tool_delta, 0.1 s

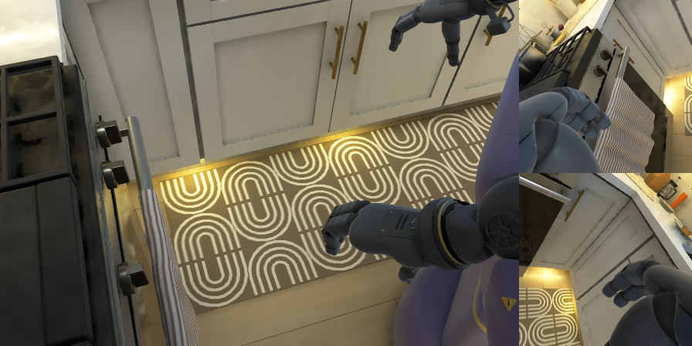R 286 576 675, 0 100 0, -88 0 47, 83, tips 17 -11 104, 26 92 107, 7 92 107. L 130 521 260, -4 100 -3, 88 2 -48, 70, tips 17 2 105, 26 -83 107, 7 -83 107. Camera 1500, 0 81 58, 100 0 0

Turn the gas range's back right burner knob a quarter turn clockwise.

R500500500500500500500 L517459518506486504479t500487500i500511500m500511500
